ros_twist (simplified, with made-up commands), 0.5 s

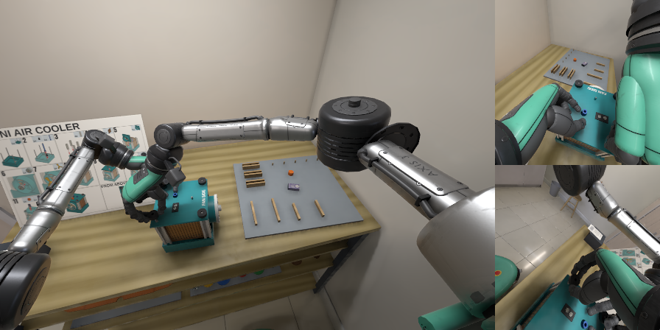R 418 146 186, -4 -1 -100, -19 98 0, 18, tips 15 29 124, 24 62 125, 6 62 125, -11 43 56, -22 42 50. L 505 113 164, -60 -30 -74, -52 85 7, 6, tips 15 -32 124, 15 -62 125, 6 -44 74, -10 -40 66, -22 -39 59. Base. Head -14 41. Camera 90 -20 610, 72 -18 -68, -23 -97 1

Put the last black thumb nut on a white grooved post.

right_twist: {linear: {x: 0.000, y: 0.000, z: -0.002}, angular: {x: 0.00, y: 0.00, z: 0.00}}
right_gripper: {position: 0.003}
right_thumb: {thumb_x: 0.000, thumb_y: 0.000, thumb_z: 0.000}
right_index: {index_x: 0.000, index_y: 0.000, index_z: 0.000}
right_middle: {middle_x: 0.000, middle_y: 0.000, middle_z: 0.000}
right_ring: {ring_x: 0.000, ring_y: 0.000, ring_z: 0.000}
right_little: {little_x: 0.000, little_y: 0.000, little_z: 0.000}
left_twist: {linear: {x: 0.000, y: 0.000, z: -0.007}, angular: {x: 0.00, y: 0.00, z: 0.00}}
left_gripper: {position: 0.013}
left_thumb: {thumb_x: 0.000, thumb_y: 0.000, thumb_z: 0.000}
left_index: {index_x: -0.002, index_y: -0.004, index_z: 0.001}
left_middle: {middle_x: 0.000, middle_y: 0.000, middle_z: 0.000}
left_ring: {ring_x: -0.001, ring_y: -0.001, ring_z: 0.000}
left_little: {little_x: 0.000, little_y: 0.000, little_z: 0.000}
cmd_vel: {linear: {x: 0.000, y: 0.000}, angular: {z: 0.000}}
head: {pan: 0.00, tilt: 0.00}
